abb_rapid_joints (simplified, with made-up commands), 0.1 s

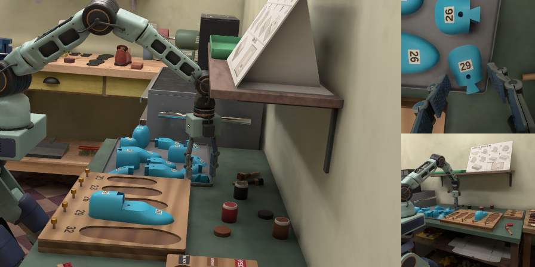R joints 16 50 22 79 -17 53 -104, 629 -6 40, 3 6 -100, 92 38 5, 66. Torso joints 291. Base. Camera 593 -1533 573, 2 97 -26, 100 0 8
MoveAbsJ [16.0,49.9,22.3,79.0,-16.9,52.9,-103.9], v10, fine, tool0;
g_MoveTo 65.7;
Set_torso [291.0];
Set_base [0.0,0.0,0.0];

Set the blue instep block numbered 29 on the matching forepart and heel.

MoveAbsJ [15.6,51.0,22.2,77.1,-16.8,54.7,-104.1], v80, fine, tool0;
Set_base [-0.2,0.0,0.0];
